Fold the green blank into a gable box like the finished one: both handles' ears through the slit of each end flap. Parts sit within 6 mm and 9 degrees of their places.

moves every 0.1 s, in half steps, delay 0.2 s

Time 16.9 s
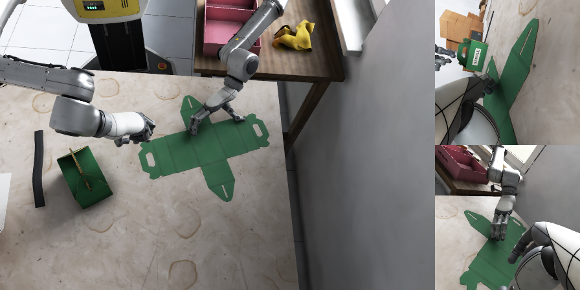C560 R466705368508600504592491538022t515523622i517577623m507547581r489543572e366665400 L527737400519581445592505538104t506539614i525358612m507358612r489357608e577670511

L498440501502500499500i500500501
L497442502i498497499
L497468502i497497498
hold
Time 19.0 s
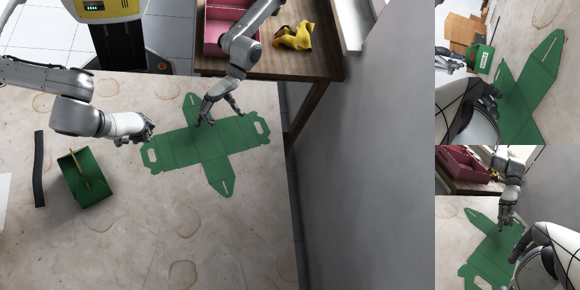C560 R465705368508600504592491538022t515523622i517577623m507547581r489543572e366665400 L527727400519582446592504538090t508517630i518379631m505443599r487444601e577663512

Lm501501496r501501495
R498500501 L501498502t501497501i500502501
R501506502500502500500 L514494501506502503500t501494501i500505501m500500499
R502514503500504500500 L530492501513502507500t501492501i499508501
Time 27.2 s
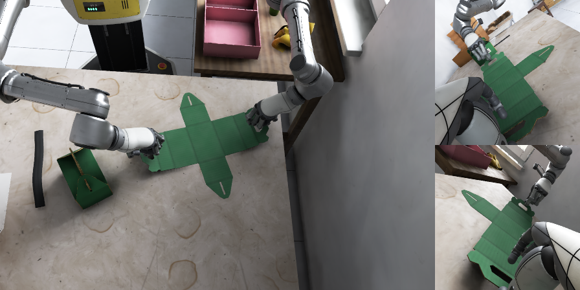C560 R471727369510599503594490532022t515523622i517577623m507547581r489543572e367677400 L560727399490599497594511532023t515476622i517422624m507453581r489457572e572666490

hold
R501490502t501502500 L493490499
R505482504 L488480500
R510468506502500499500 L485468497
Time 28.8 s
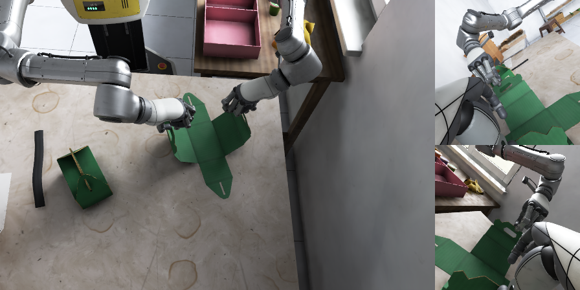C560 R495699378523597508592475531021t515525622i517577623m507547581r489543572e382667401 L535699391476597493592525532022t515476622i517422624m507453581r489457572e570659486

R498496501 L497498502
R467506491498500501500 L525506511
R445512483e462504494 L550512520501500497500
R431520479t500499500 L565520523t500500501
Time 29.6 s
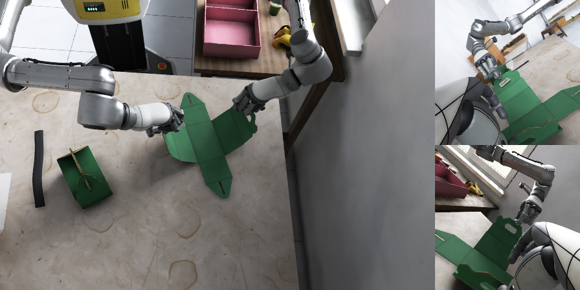C560 R483703374528596509591471531022t515524622i517577623m507547581r489543572e370671400 L547703395472596491590529531022t515476623i517422624m507453581r489457572e571661490

R460510511481508490500t500508498i501492498m500500498r500500498 L535508497497500506500t501492498i501507498m500500498r500500498e494518473
R468508520475510489500t500502500i500498500m500500499r500500499 L524506489499500507500t500499500i500501500m500500499r500500499
R470506524474510487500t500504499i500496499 L523506487499500507500t500497500i500504500
R469508522473510488500t500499501i500501501m500500501r500500501 L524508486497500506500t500502501i500499501m500500501r500500501e487530464
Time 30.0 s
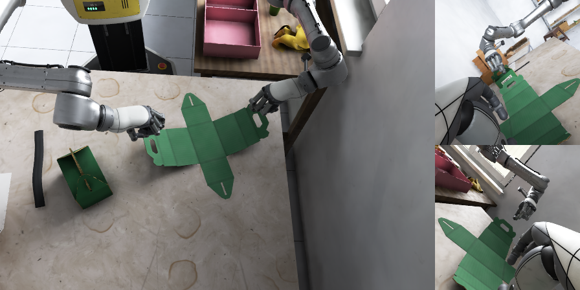C560 R473705374535594496590468530015t516529622i518573623m507547579r489543570e354673400 L556705395466594489588535530015t516471621i518427623m507453579r489457570e571664487

R469510522473510488500 L525510488497500506500e485532465
R470510524475510489500 L524508489497500506500
R471510523475508489500 L524506489498500505500
R475510521478508489500 L519506489498500505500
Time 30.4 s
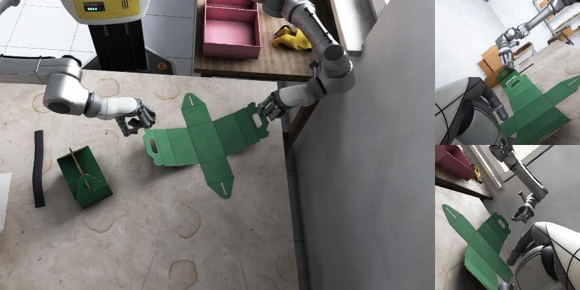C560 R468707377542587475589466529016t516528622i518574624m507547580r489543571e340672404 L562707392461591487586541530017t516472622i518426624m507453580r489457571e569669481

R481506515483506491500 L514504492498500505500
R489502509490504494500 L505502497
hold
hold
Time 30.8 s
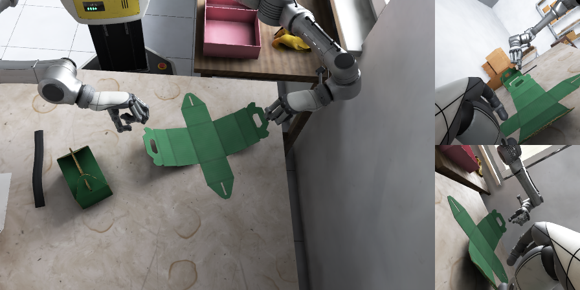C560 R464708380545581463589464529016t516528622i518574624m507547580r489543571e333680406 L566709390458590486585545529017t516472622i518426624m507453580r489457571e565671475

hold
hold
hold
R504520503502500492500t501504500i500496500 L495518498t500497500i500503500
R511544503504500486500t500503499i500497499 L489540497t500498500i500502500
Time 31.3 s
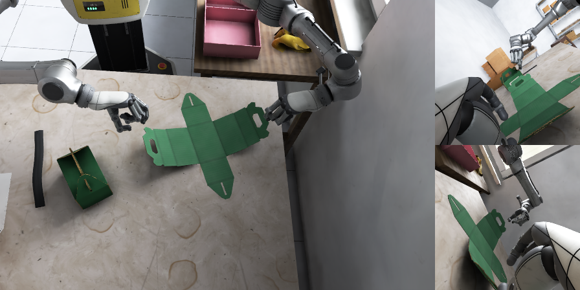C560 R464709380545581462589464530016t516528622i518574624m507547580r489543571e333681406 L566709390458590486585544529017t516472622i518426624m507453580r489457571e565671475

R521556504505500488500t501508498i501493497m500500498r500500498 L480554493t501493499i501507498m500500498r500500498
R528552510502500492500t500502500i500498500m500500501r501500500 L477548492t500498500i500502500m500500501r499500500
R525536511t500504501i500497501m500500501 L477534495t501496500i501504500m500500501r500500501
R517520509t500503501i500498502r500500501 L477516496t500496500i500503501r500500501
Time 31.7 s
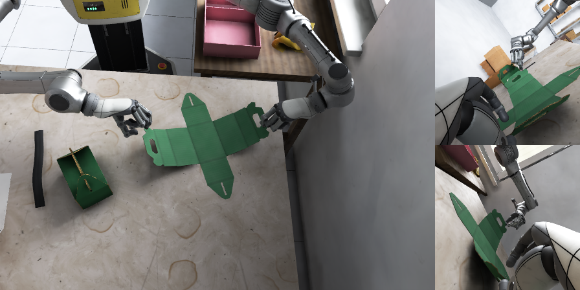C560 R469719381551578465585457529007t517534621i518568622m507547579r489543570e336694407 L563719389458590486585544529009t517467622i518431623m507453579r489457570e565676474

R508504507t501504500i501496500 L486502499i500504500
R504498503t501505500i501495500 L493496499t501496500i500504500
R502492503t501505500i501495500 L494492501t501496500i501505500
R502490503t501505500i500495500 L494490501t501496500i501505500
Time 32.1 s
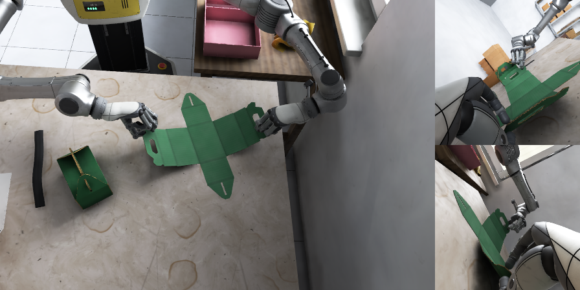C560 R471721382552578464585456529002t518538622i519565624m507547580r489543571e338698408 L560721388458590486585544529004t517463622i518434624m507453580r489457571e565678475

R505488504t501505500i500495500 L491488500t501496500i501505500
R505490504t501505500i500495500 L491488500t501496500i500505500
R504490503i501495500 L491490500t501496500i500505500
R502492503t500504498i501495497m500500499 L494490501t500496501i500505500
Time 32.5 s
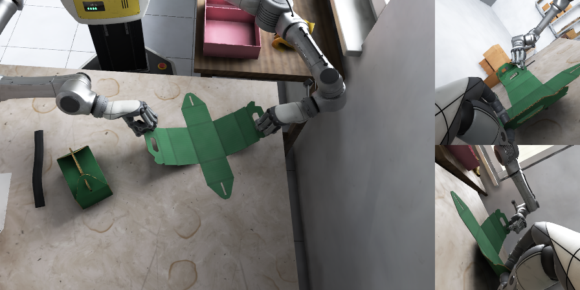C560 R472720382552578464585456529000t518543622i519560624m507547580r489543571e339698407 L559720387458590486585544529000t518459622i520440624m507453580r489457571e566677475

R501494502t501509496i502491494m500500497r500500497 L496492500t500496498i501504497m500500499r500500499
Rt501514493i502487491m500500496 Lt501491496i502509494m500500497r500500497
Rt501514494r500500497 Lt501487493i503513491m500500496r500500497
Rt501514494i502487493m500500497r500500497 Lt501488494r500500497
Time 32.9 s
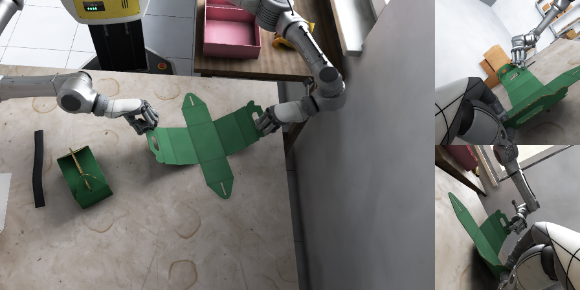C560 R473718382552578464585456529000t519545622i520558623m507547578r489544570e340697407 L558718387458590486585544529000t518457622i519442624m507453580r489457571e566677476

Rt501513494m500500497r500500497 Lt501487495i503513493m500500497r500500497
Rt501513494m500500497r500500497 Lt501488495m500500497r500500497
R503492505t502513494m500500497r500501497 L491492500t501488495m500500497r500500497
R514478508 L480480497501500497500t501488495m500500497r500499497
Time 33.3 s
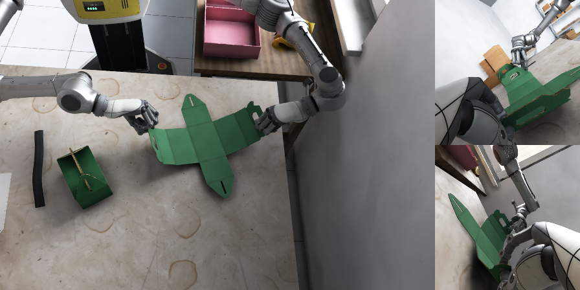C560 R473718382552578464585456528000t519545622i529557624m507547574r489544566e340697407 L558719387458590486585544529000t519455621i519443623m507453575r489456566e566677475

R527464512497498504500t503514494i493487491m500500497r500501497 L468468492502500495500t501488495m500500497r500499497
R536456516497498506500 L459458488502500492500t501488495m500500497r500499497
R542456518496500509500t504514494m500501497r500501498 L454456487502500492500t501488495m500500497r500499498
R546460518497500511500t504514494i501487493 L451460486503500489500t501488495m500499497
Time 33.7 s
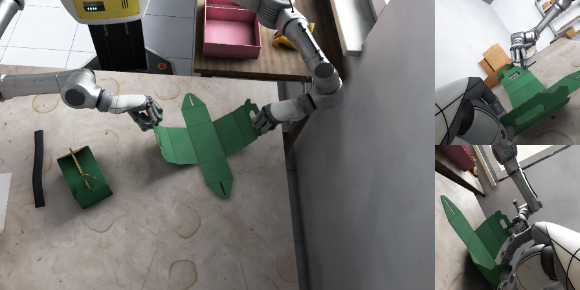C560 R478712384550579464586458529000t519545622i522558623m507547570r489545562e346694404 L553713385461591487586541530000t519456621i520443623m507453571r489455562e567674477

R549468519496500514500 L448468485505500488500t501488495r500498499
R549474519494500515500t504514494i502488494m500501499r500501499 L446472484504502486500t501487495e490470483
R551480518495498512500 L443480484504502486500t501487495e488474479
R555484520498498508500 L439484481502500492500t501487495
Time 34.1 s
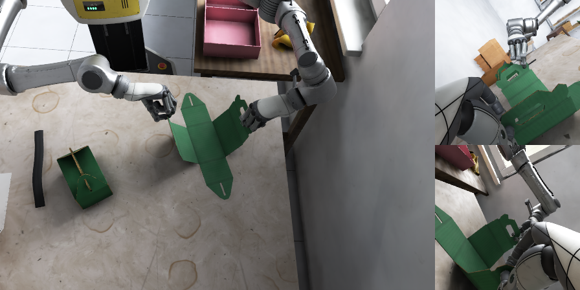C560 R488705388542582461590468529000t519545622i519557623m507548568r489546561e358685401 L543706382469595490590532531000t519456621i520443623m507452568r489453560e566668476

R557492521498500505500 L437494480502500495500t501487495
R563502522 L434502480t501488495
R557512521500500496500 L439514481499500503500t501488495
R548524517502500492500 L447524483496500509500t501488495
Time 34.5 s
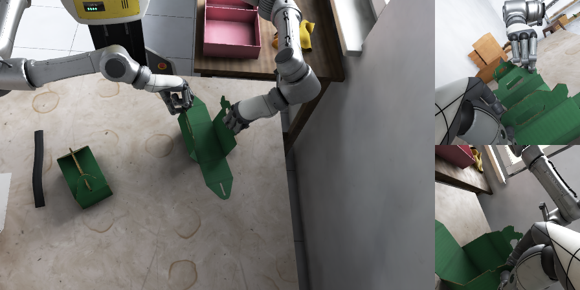C560 R501704392538584460591473530000t519545622i519558624m507549568r489546560e373681400 L531704378475596492591527531000t519456621i520443623m507452568r489453560e564666473

R535530513504500486500 L462530489495500512500t501488495
R520530507505500484500 L478530494494500515500t501488495e498528492
R507524505504498486500 L489524497494500515500t501488495
L496514500t501488495
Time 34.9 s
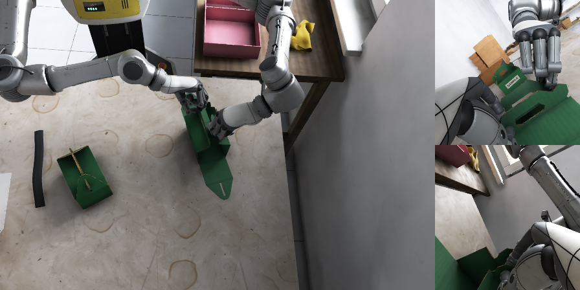C560 R509709394544581462589466529000t519545622i519558624m507549568r489546560e379691402 L522709375467594490589534530000t519456621i520443623m507452568r489453560e563670471

Lt501488495
Lt501488495
Rt504514493 Lt501488495
L504494503t501488495
R498498501498502501500 L515484506498502501500t501488495
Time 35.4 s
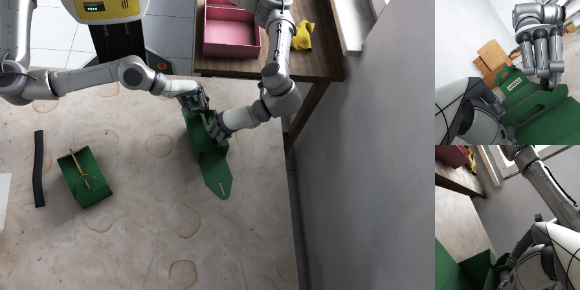C560 R510710395546581463588463529000t519545622i520557624m507549568r489546560e378694403 L522711375464593488588538530000t519456621i520443623m507452568r489453560e564672472

R498498501497502504500 L530474509497504504500t501488495
R497498499497502506500 L543472512498504508500t501488495
R497498499497502506500 L550476516497502511500t500488495
R497498499498502505500 L545482516496500514500t500488495
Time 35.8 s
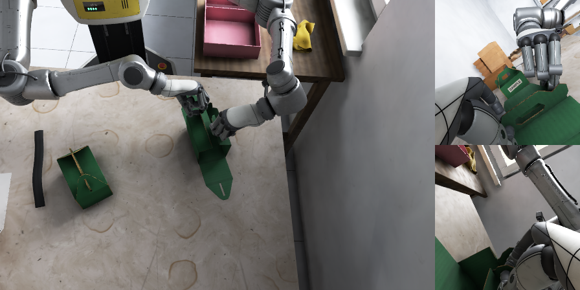C560 R510710394544581461589465529000t519545622i520558624m507549568r489546560e379693402 L526707376462592488587540528000t519456621i520443623m507452568r489453560e564672472

R498498501500500504500 L533490514497500511500t500493497i501507496
R498500501499500503500 L516496507t500499500i500501500
Lt500501500i500499500
R497498502
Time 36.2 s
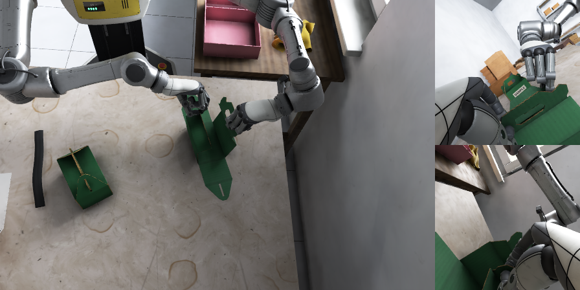C560 R510710394540582460591469528000t519545622i520557624m507549568r489546560e380691402 L535705379455588486584548527000t519456622i519443623m507452568r489453560e565673474

Lt500501499i500499499
Lt500501500
Lt499505500i499496500
Lt498510500i499492500m500501505r500502505
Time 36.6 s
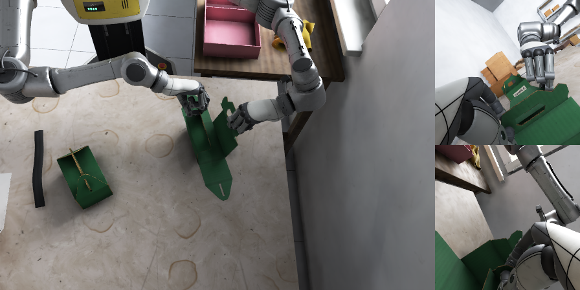C560 R509710394540582460591469528000t519545622i520557624m507549568r489546560e380691402 L535705379455588486584547527000t518458621i519441623m507452568r489453560e565673474

Lt499508500m500502508r500503507
Lt499504501m500502508r500503507
Lm499500506r500501505
Lr500500504
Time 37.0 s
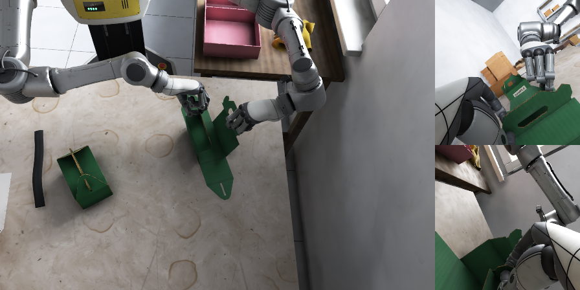C560 R509710394540582460591469528000t519545622i520557624m507549568r489546560e380691402 L535705379455588486584547527006t517466621i518434623m507454574r489456566e565673474

hold
L499494503m500499502
L501490502
L502488503
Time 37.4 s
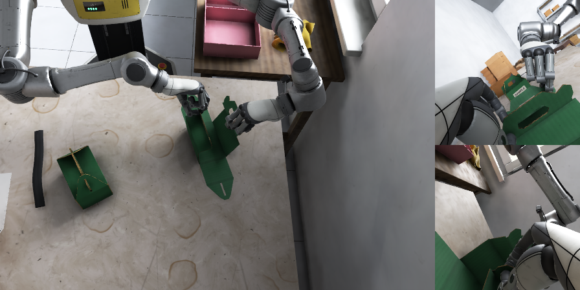C560 R509710394540582460591469528000t519545622i520557624m507549568r489546560e380691402 L535705379455588486584547527007t517467622i518432623m506453578r489456571e565673474

Lm500500501
L499494503
hold
hold
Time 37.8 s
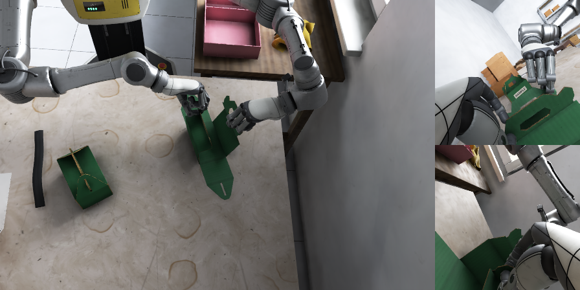C560 R509710394540582460591469528000t519545622i520557624m507549568r489546560e380691402 L535703379455588486584547527008t517467622i518432623m507453580r489456571e565673474

hold
Lt500501501i500499502
Lt498507506i499490508m500500509r500501504
Lt495521511i499475512m499487534r499502523
Lt493535510i502464509m498465549r498476552
Lt494534504i506469503m498444541r498446554
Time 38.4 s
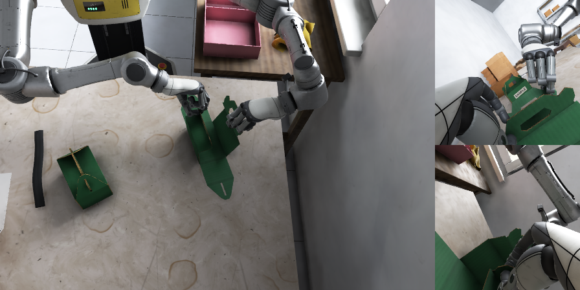C560 R509710394540582460591469528000t519545622i520557623m507549568r489546560e380691402 L536703379455588486584547527016t516471627i518425630m507454587r489457574e565673474

Li506483499m501453519r500435532
Lt499509498i505494499m502473503r501455507
Lm502486500r501479498
Lr501492498
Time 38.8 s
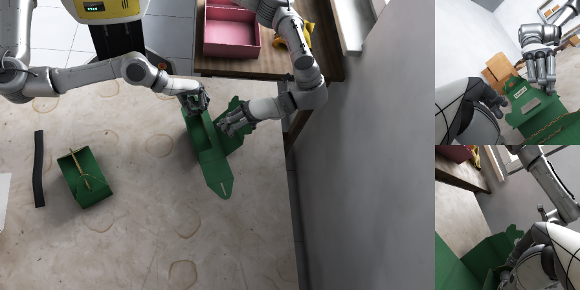C560 R509710394540582460591469528000t519545622i520557624m507549568r489546560e380691402 L535703379455588486584547527099t509508634i523389635m505397636r488400633e565673474

L492498502t500501500
L471500505498498501500
L452498504500496500500e507516512
L445492496504496486500e501506497
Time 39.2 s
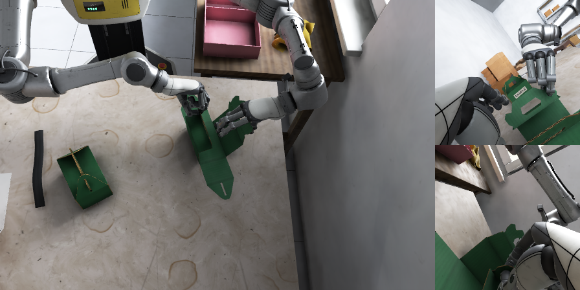C560 R509710394540582460591469528000t519545622i520557623m507549568r489546560e380691402 L534703379455588486584547527104t509510633i525389635m507388636r489387631e566673475

L448492488509500475500
R497500499 L454498487510500469500
R495496498 L465504490509500467500
R487490498498500505500 L474508494511500466500
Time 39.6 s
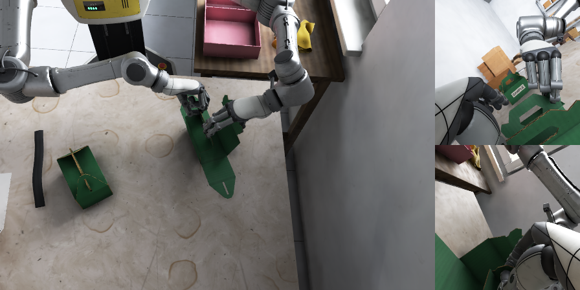C560 R509710394540582460591469528000t519545622i520557623m507549568r489546560e380691402 L524703377466593489588536530104t509511633i525390635m507388636r489387631e564671473

R480482497495500512500 L479510496511500466500
R477478495493500513500 L482512496509500467500
R477480495496500514500t502510496i501493496e492446493 L486510499509500470500t500497501i500501500m500502500r500503500
R477480495496500514500t500502499i500498499 Lt501494501i500504500m500506500r500507500
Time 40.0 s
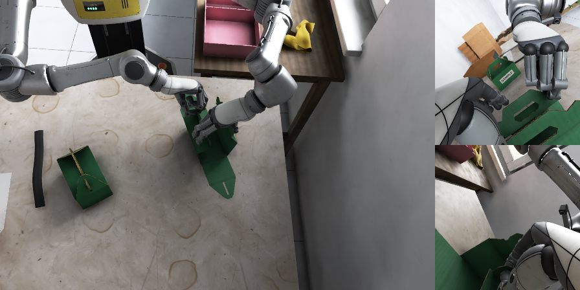C560 R506708393536584458592475529000t519545622i520557623m507549568r489546560e379684401 L520706376489599497594511532104t509511633i525390635m507388636r489387631e561666468

R479480496495500512500t500499500i500501500 L496496500502500495500t501491501m500509500r500509500
R487488498 L498494501t502490500i500494498m500510500r500510500
Rt500499500i500501500 Lt502491500m500510500r500506500
R497496502 L496496500t500496501i500498499m500501500r499500500
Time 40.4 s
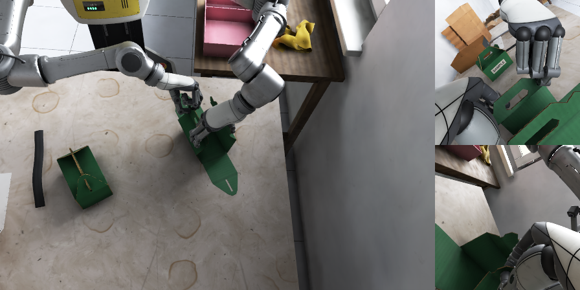C560 R502705392528585456594484529000t518543622i519559624m507549568r489546560e377675400 L520707376500600501595500532090t510502634i525397637m507395636r489395631e559664466

R494488506t500497499i500503499 Lt500487501i500508501m500503500r500501500
R490472515t499492499i499508499m500499505r500498504 L495496503t501479500i500513501m500505500r500503500
R484456525t499492500i499508500m500499506r500499506 Lt500481499
R478440530i499504501m500500506r500499506 L496496500t499487498i500506498m500505499r500503500
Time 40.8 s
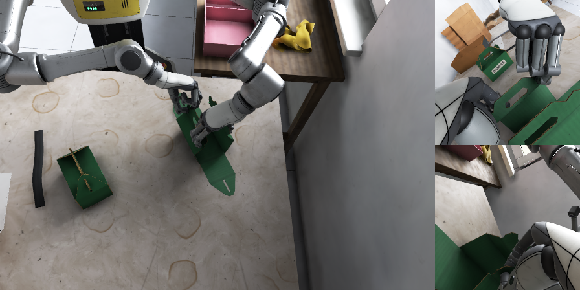C560 R501704392528585456594484529000t518542622i519560624m507549568r489546560e377675400 L519706376500600501595500532079t511495635i524399638m507400636r489398631e559664466

R476434536m500500506r500499506 L496498500t499491497i500507497m500509499r500505500
R478434535m500500506r500499505 L496498500t499497499r500508500
R482444529m500499504r500499504 Lt499501500i500504499m500508500r500510500
R488468516m500500502 Lt499502500i500503499m500507500r500511500
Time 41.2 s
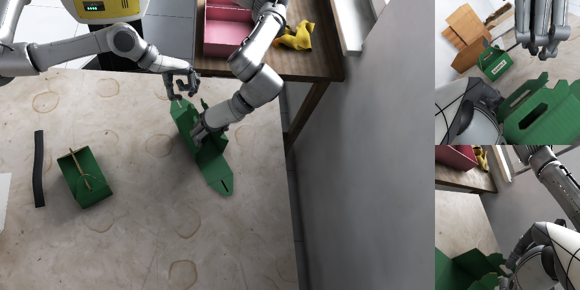C560 R498693398528585455594484529007t517534622i518567624m507548575r489544567e374668400 L519706376500600501595500532049t514475634i524410637m507409635r489403631e559664465

R494488506m500500501 Lt497514501i500494500m500493501r500497501
Lt499501500i500501500m500503500r500508500
Lt498512500i500492500m500489500r500490500
Lt499504500i501500500m500496500r500495500
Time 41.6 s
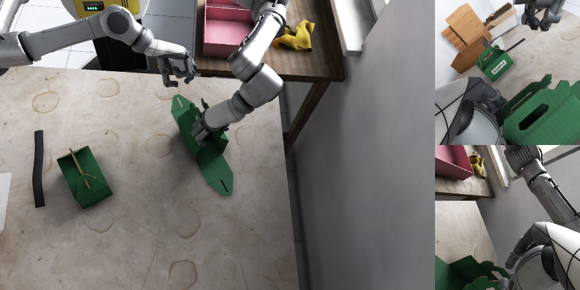C560 R495685402528585456594484529006t517534622i518567624m507547579r489543571e373663400 L519706376500600501595500532049t514479634i524413635m507415635r489413631e559664465

Lt498510500i500494500m500491500r500490500
Rt500503501i500504501m500500502 Lr500495500
Rt502514503i498523506m499500516r500499507 Li500497500
Rt507542497i503558501m496531549r498509536
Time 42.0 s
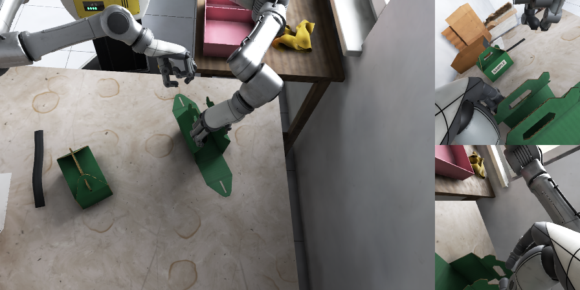C560 R495685401528585456594484529006t517534622i518567624m507547580r489543571e373663400 L519706376500600501595500532068t512490634i525407635m507406635r489405632e559664465

Rt511558485i507567489m497588547r494554557
Rt510551478i509557476m499608513r492601532
Rt506528483i508525484m501579483r494600493
Rt503512489i505510491 L497498502
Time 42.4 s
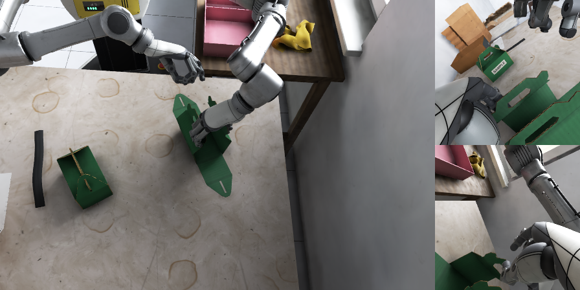C560 R496686401528585456594484529021t525583618i522634622m503607637r485574626e373663400 L519706376500600501595500532072t511493634i525405635m507404635r489403632e559664465

Rt501504496i503501499m501506495
Rt499498501i502494506m500474515r501493505
Rt499492501i502483515m501414513r504442524
Rt498487499i503478516m501390470r507395498
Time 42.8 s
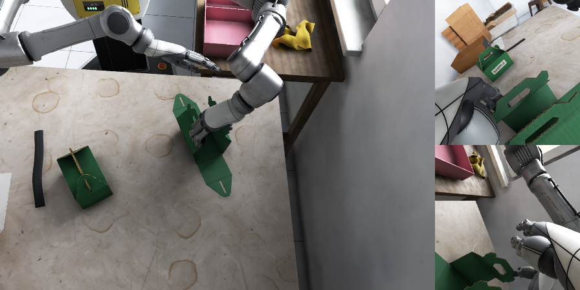C560 R496685401528585456594484529036t530602603i529650609m505658618r481655607e373663400 L518706376500600501595500532072t511493634i525405635m507404635r489403632e559664465

Rt498488498i501477514m501421440r507405452
Rt498490499m501472448r503450438
Rt499494500i500492504
hold
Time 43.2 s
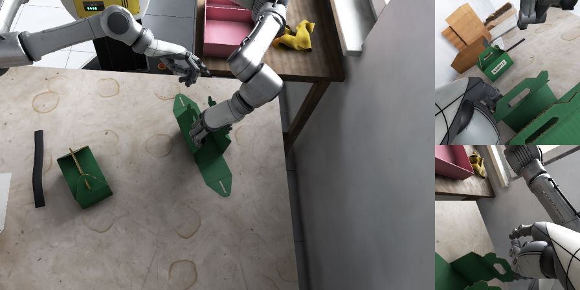C560 R495686401528585456594484529000t528591602i531627627m506545595r488549605e373663400 L518706376500600501595500532072t511493634i525405635m507404635r489403632e559664465

Rt500498500m500500497r500501494
R492502502500498500500i500499500 Lt502481499i500512500m500517500r500519500
R483506503502496499500 L496498500t503473498i500516499m500519499
R473510501503496496500 L492500498t503469495i499518498m500517498r500514499
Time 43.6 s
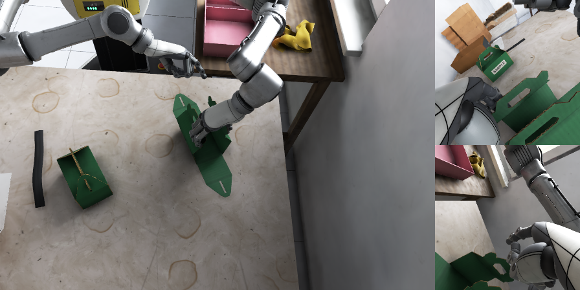C560 R495686401528585456594484529000t527586601i531619631m506543576r490540565e373663400 L518706376499600501595500532071t512492634i525405635m507405635r489404632e559664465

R464514502502494495500m500500497 L490498499t501480496
R459516500502494495500 L490498499t500487497i499509499m500506499r500502500
R457518501502494495500 L491496500t499493498i500507499m500506499r500505500
R460518502503492496500m501500497 L493498499t499494498i500507499m500506499r500506500
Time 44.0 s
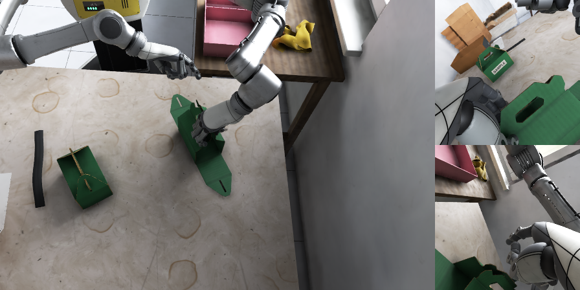C560 R491688402531585458593482532000t527586601i531618631m505543575r489541564e367666400 L518707375499600501595500532022t517462631i524424634m507425634r489422631e559664465

R459518500503492496500 L493498499t499494499i500506499m500505500r500506500e493494492
R463516502502494495500 L493498499t498495499i500505499m500504500r500505500
R469514501503496496500 Lt498495499i500505500m500504500r500504500
R478508501502496499500m500500497 Lt498495499i500505500m500504500r500504500
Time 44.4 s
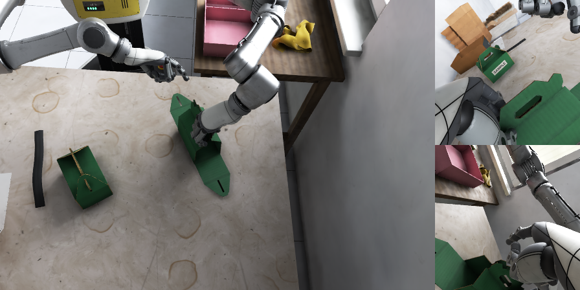C560 R482693402537584461590478537000t527586601i531618631m506543574r489541564e354672400 L516707374500600501595500532007t518455630i524431633m507432633r489429631e558663464

Lt498495499m500504500r500503500
Lt498494499i499504499m500504500r500503500
Lt498494498i499505499m500504499r500504500
Rm500500497 Lt498493498i499506499m500504499
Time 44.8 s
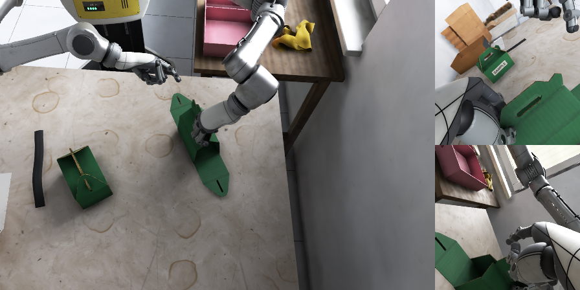C560 R478694402539584462589476539000t527586601i531618631m506543573r489541564e351673401 L516707374500600501595500532000t519452630i524435634m507436634r489433631e558663464

L498500501t498493498m500505499r500503500
Lt498492497i500506498r500502500
L498500501t498491496i500506498m499505498r500502500
L497500502t498490496m499505498r500502500
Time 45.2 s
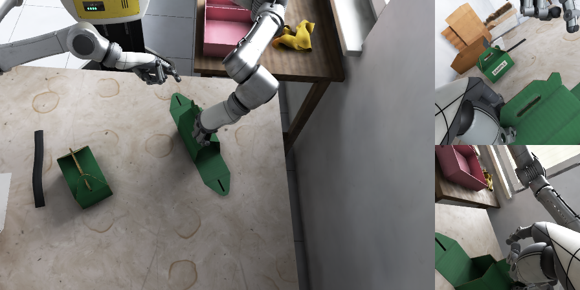C560 R478694402539584462589476539000t527585601i531618631m505544571r489541564e351673401 L516707374499600501595500532000t518452631i524436634m507438634r489437631e558663464

L497500502t498491496i499506498
L498502501t497491496
L498502501t497490496m500505498
L498502501500502500500t497491496
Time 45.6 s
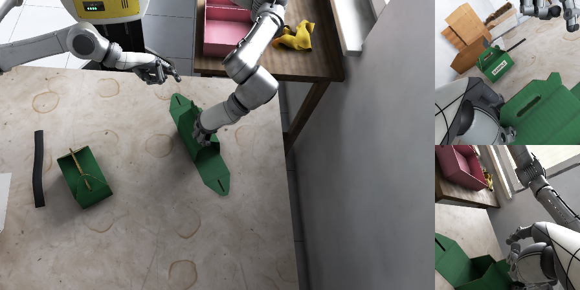C560 R478694402539584462589476539000t527585601i531618631m505544571r489541564e351673401 L516707374499600501595500532000t518452631i524436634m506438634r489439631e558663464

L499502503498506501500t497491496
L499502503499508503500t497490496m500506498
L498502501499510503500t497490496
L497504502499510503500t496490496i500507498
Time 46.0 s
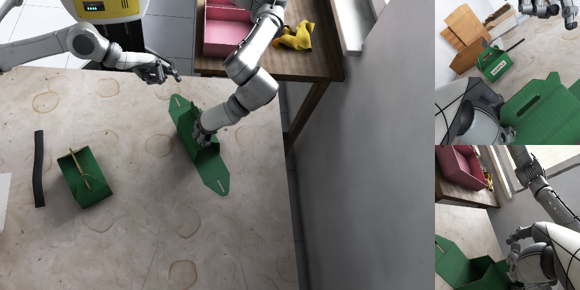C560 R478694402539584462589476539000t527585601i531618631m505544571r489541564e351673401 L516708374499600500596501529000t518452631i524436634m506439634r489440631e558664464

L498504501499510503500t496490496r500501500
L499504503499510503500t496490496
L499506503499510503500t496490496
L499506503499508503500t496490496
